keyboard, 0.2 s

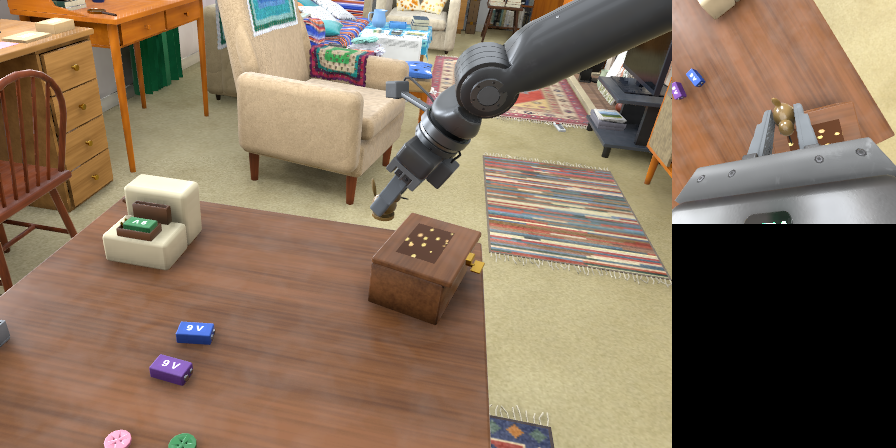R 92 360 701, -43 87 23, 48 1 88, 29. Camera 511, 3 50 87, 100 -5 0

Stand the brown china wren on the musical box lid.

> d42 f7 w3 e5 x5
